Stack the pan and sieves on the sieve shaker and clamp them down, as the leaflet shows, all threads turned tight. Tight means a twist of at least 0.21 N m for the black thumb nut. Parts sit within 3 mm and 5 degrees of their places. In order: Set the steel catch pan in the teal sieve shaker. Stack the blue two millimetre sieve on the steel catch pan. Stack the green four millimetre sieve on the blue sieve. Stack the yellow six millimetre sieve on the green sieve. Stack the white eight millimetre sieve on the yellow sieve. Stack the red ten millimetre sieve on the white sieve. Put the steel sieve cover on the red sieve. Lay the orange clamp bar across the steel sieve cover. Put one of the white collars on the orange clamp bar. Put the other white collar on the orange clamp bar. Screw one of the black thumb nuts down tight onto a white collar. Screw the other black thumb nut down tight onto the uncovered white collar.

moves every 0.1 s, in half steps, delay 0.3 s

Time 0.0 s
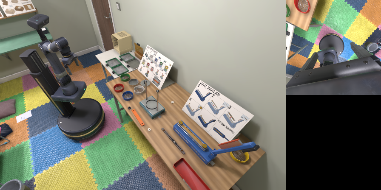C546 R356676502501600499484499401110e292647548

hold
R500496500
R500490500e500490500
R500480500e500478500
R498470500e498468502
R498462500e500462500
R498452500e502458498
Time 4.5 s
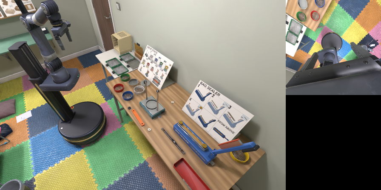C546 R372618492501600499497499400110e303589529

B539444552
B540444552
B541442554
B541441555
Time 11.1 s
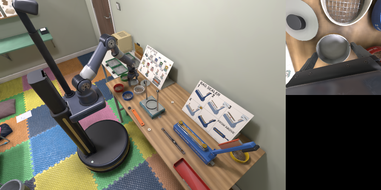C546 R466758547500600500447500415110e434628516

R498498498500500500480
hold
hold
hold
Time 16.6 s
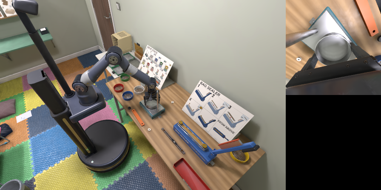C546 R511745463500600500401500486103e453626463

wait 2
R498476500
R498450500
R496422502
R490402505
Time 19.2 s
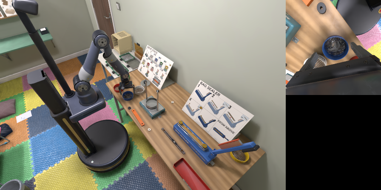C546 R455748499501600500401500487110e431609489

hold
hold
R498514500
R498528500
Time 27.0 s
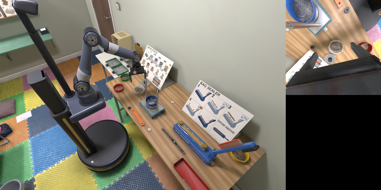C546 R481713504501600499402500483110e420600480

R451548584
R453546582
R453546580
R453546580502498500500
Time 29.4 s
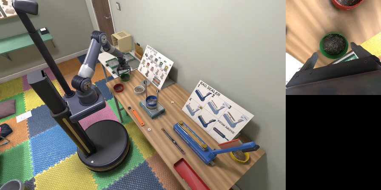C546 R443749571501600500402501479110e416624526

R498498498
hold
R498504498
R496518500
R496530500
R498540500
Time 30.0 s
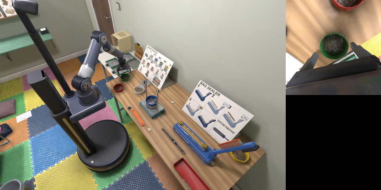C546 R443749570501600500402501479110e416624526

R500536498
R498526498
R498514498
hold
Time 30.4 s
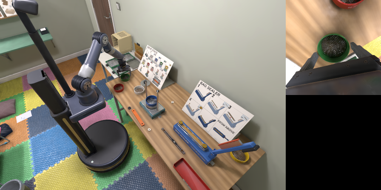C546 R442755570501600500402501480110e417628528

hold
R500498498500500500480
hold
hold
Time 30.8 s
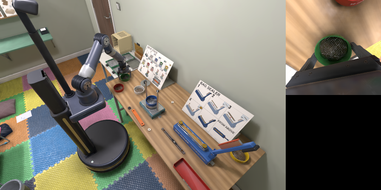C546 R442759570501600500402501480110e418630530

hold
hold
hold
R500482496
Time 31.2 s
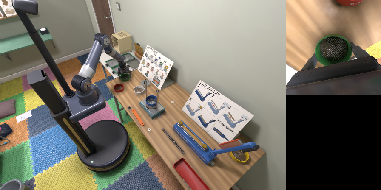C546 R442759570501600500402501480103e418631530

R507466493
R524458480
R543460462
R563460447
R574462436
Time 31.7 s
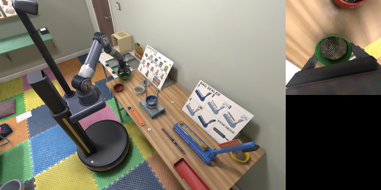C546 R444754569501600500402501479103e418627527

R580466431500502500500
R580468431
R578472432500502500500
R582472431
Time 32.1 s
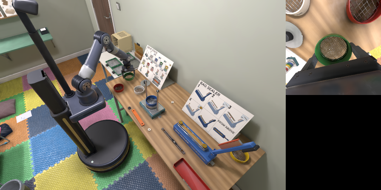C546 R457747558501600500402501480103e423622519

R580474431
R578474430500502500500
R580474429
R580474429
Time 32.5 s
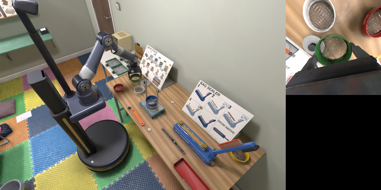C546 R477740542500600500402500481103e433619506

R580476429
R576478428500502500500
R575478426
R575476424498502498500
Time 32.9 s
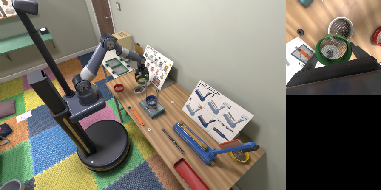C546 R495735526500600500402500482103e440620496

R573476422498502498500
R569478420500502500500
R565478417
R562478413500502498500
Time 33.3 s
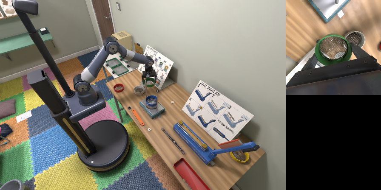C546 R511730510500600500401500483103e446623487

R550482408
R536482403500502500500
R511486399
R482494402
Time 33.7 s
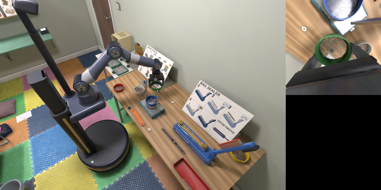C546 R523726494500600500401500484103e451626480

R455500416
R438504430
R440504453
R452504470
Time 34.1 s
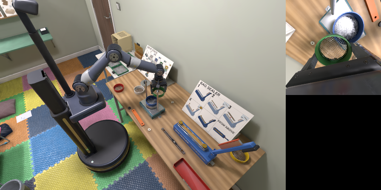C546 R522725471500600500401500485103e450622467

R467504483
R481502492
R490500497
R496498498
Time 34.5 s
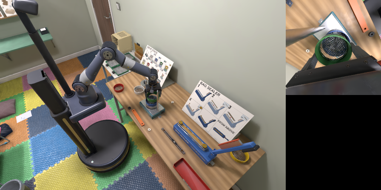C546 R512726463500600500401500485103e445617464

hold
hold
hold
hold
R498498502
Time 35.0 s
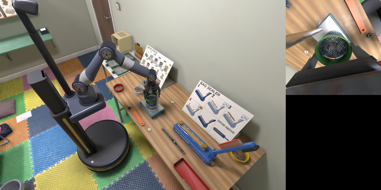C546 R511726463500600500401500485103e444616463

R498500504
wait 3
R498510498
R496520498
R496524498
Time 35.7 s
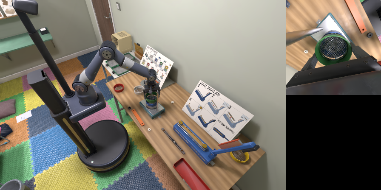C546 R511727463500600500401500485103e444616463

R498518498
R498510500
hold
hold
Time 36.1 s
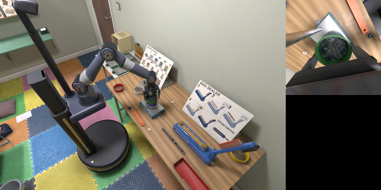C546 R510731463500600500401500485103e446618463

hold
R498500500500500500510
hold
hold
hold
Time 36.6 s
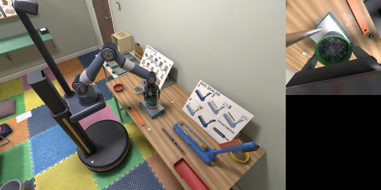C546 R511731463500600500401500485103e446618463

hold
hold
R500480500
R500458500500502500500
R499434506500504500500
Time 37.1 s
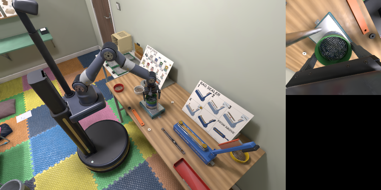C546 R510732463500600500401500485110e446618463

R503418512500508500500
R523414514500512500500
R545418512500514500500
R562424507500514500500
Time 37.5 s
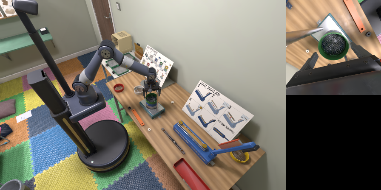C546 R511719464500600500401500488110e441613464

R570430504500514500500
R566440500500512500500
R556450499500510500500
R542460498500508500500
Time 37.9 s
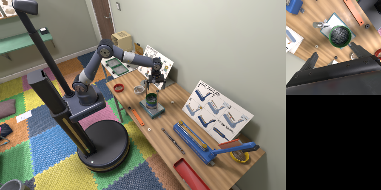C546 R523702466500600500400500499110e444615465

R532470499500506500500
R518482500
R508490501500502498500
hold
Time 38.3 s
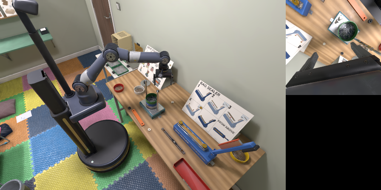C546 R533693466500600500400500505110e449621465

hold
hold
B501498500
B502494500
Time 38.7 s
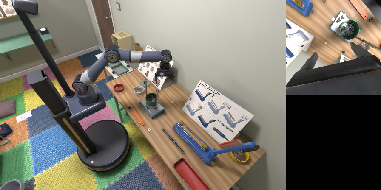C546 R535692466500600500400500506110e451623465

B504487500
B506479500
B508472500
B510465500
B512459500
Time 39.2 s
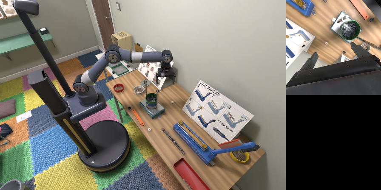C546 R537691464501600500400501506110e455623461

B514453500
B515448500
B516444499
B518440499
